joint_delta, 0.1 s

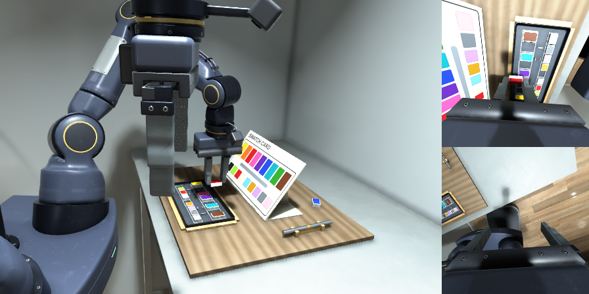R joints -36 -2 -14 97 -19 93 23, 340 -200 288, 0 0 -100, 0 -100 0, 110. L joints 32 24 46 114 -46 66 -32, 388 233 76, -3 10 -99, -94 -34 0, 29. Torso joints 430. Base. Camera 385 -518 406, 2 95 -31, 100 -1 4

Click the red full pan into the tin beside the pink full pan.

R500500500500500500500500 L554460494554503454465472 B500500500
